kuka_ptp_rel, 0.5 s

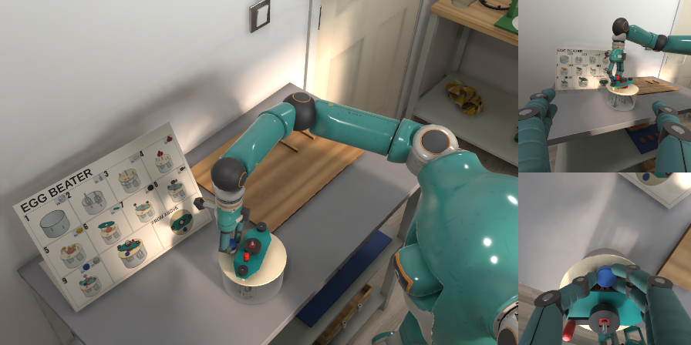R joints 98 56 -64 89 -88 97 -12, 537 -167 129, 2 0 -100, -38 -92 -1, 17, tips 0 -17 145, 12 17 146, -12 17 145. L joints 24 41 18 117 -69 66 -135, 453 196 199, 36 -93 -7, -93 -37 0, 126, tips 0 75 145, 12 -74 147, -12 -74 147. Torso joints 449. Base. Camera 574 609 1170, -9 -69 -72, -99 14 0

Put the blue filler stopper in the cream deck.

R: PTP_REL {A1 -1.10, A2 0.14, A3 -0.29, A4 0.72, A5 -0.67, A6 -0.98, A7 0.20}
R: GRIP(1.5)
L: PTP_REL {A1 0.05, A2 0.00, A3 -0.04, A4 -0.05, A5 -0.02, A6 0.00, A7 0.00}
